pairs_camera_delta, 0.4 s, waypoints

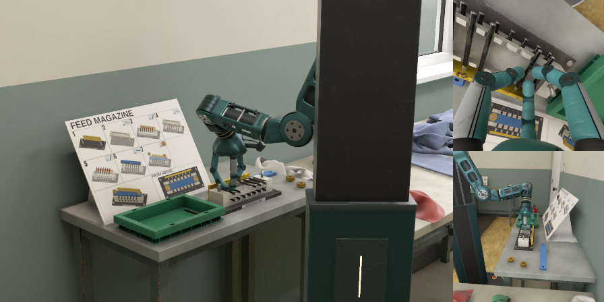R 9 96 2080, 0 96 27, -71 19 -67, 13, tips 0 -15 152, 13 7 153, -13 8 152. Base. Camera 707, 0 -96 -27

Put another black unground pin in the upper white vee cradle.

position x=-12 y=-23 z=-19 rotation rx=+4.6 ry=+2.2 rz=+17.4 grip=+1 thumb thumb_x=+0 thumb_y=+0 thumb_z=+0 index index_x=+0 index_y=+0 index_z=+0 middle middle_x=+0 middle_y=+0 middle_z=+0 | base forward=+0 left=+0 turn_left=+0.0
